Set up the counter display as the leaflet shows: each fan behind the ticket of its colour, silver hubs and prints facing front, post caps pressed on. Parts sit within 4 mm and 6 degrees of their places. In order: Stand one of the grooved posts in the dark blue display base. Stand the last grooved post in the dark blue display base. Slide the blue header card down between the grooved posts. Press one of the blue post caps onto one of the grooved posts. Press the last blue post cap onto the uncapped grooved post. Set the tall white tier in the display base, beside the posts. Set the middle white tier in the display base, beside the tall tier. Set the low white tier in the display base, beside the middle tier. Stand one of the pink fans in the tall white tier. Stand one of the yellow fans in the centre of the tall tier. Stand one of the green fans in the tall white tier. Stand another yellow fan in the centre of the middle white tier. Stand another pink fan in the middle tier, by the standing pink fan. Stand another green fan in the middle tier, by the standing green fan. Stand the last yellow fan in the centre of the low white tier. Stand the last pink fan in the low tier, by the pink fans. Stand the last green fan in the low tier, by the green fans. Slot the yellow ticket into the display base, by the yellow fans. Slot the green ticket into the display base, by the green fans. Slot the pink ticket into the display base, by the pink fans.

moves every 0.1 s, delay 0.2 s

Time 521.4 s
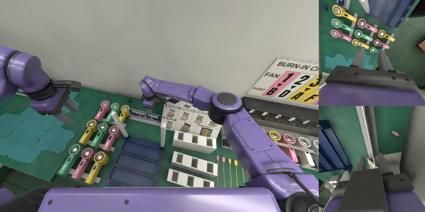C554 R486658354500600500526500597040e554585308 L418600309501600500501500400040e367569247 E500554

hold
hold
R500504500500500500490
R500509500
R500517501
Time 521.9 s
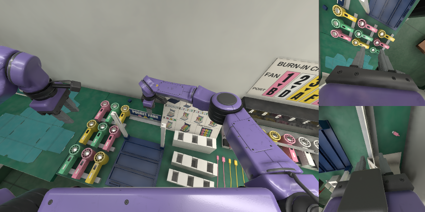C554 R486658355500600500526500597040e554585308 L418600309501600500501500400040e366569247 E500554

R500523501
R500527501
R500528500
R500524500
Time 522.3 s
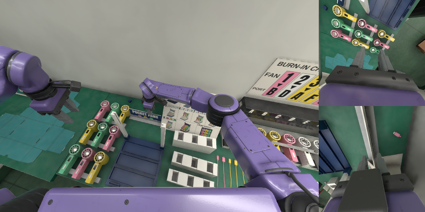C554 R486663355500600500526500597030e553588308 L418600309501600500501500400040e366569247 E500554

R500518500
R501510500
hold
R500501500
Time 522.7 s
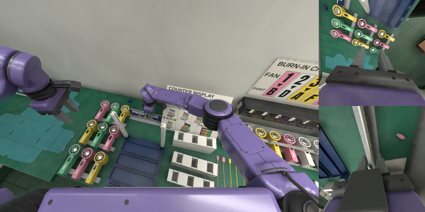C554 R486672355500600500526500597030e550592306 L418600309501600500501500400040e366569247 E500554

hold
hold
hold
R500500500500500500470
hold
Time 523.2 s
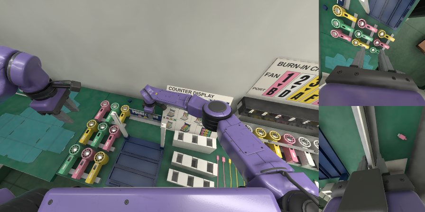C554 R486673355500600500526500597030e550593306 L418600309501600500501500400040e366569247 E500554

hold
hold
R500497500
R500494500
R501486500
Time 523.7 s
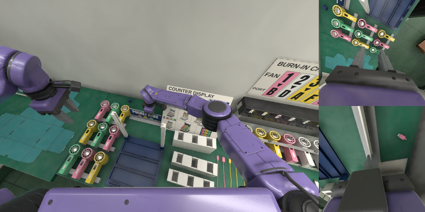C554 R486673355500600500526500597002e550593306 L418600309501600500501500400040e366569247 E500554

R501478499500500501500
R500468494499500502500
R498460487497500504500
R498451479494500506500
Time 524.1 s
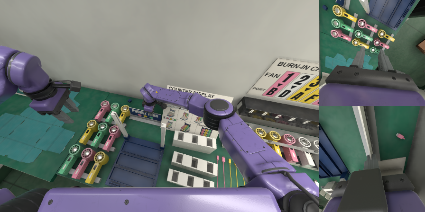C554 R486668355499600500526500597002e553590307 L418600309501600500501500400040e366569247 E500554

R497444473492500508500
R497438470492500509500
R496435471492500509500
R497433472494500507500
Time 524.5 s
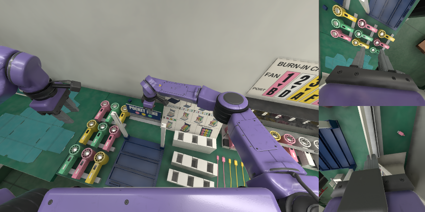C554 R485653349493600496526506596002e561584309 L418600309501600500501500400040e366569247 E500554

R498433474496500505500
R500434473499500502500
R501435471501500499500
R503438467503500497500e509470497
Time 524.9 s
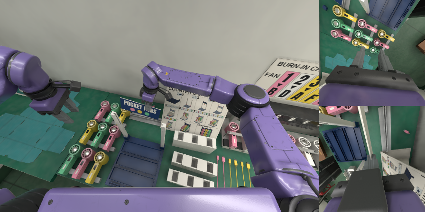C554 R484627338484598489525515596002e571573309 L418600309501600500501500400040e366569247 E500554

R504440462504500495500
R505445458505500494500
R506450456506500493500
R506462459506500494500
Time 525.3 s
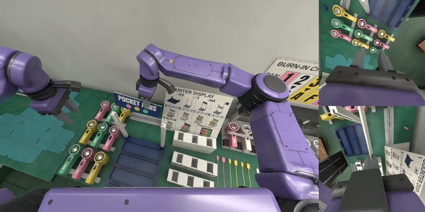C554 R485608328486599492525511596002e573565308 L418600309501600500501500400040e366569247 E500554

R505476467505500495500
R503491478503500496500
R502502489
R500506496
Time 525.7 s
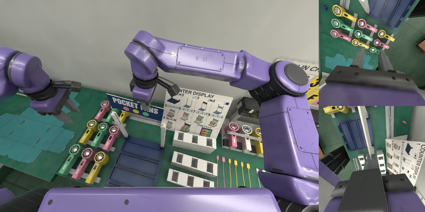C554 R487593313494600501526501597002e573553306 L418600309501600500501500400040e366569247 E500554

R500505500
R500502500
hold
hold
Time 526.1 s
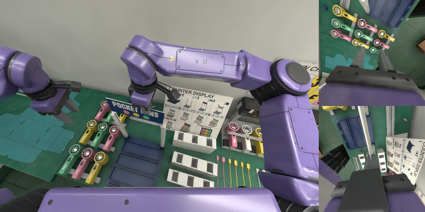C554 R487595311495600501526500597002e573554306 L418600309501600500501500400040e366569246 E500554

hold
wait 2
R500502500
R499505500
R499507500
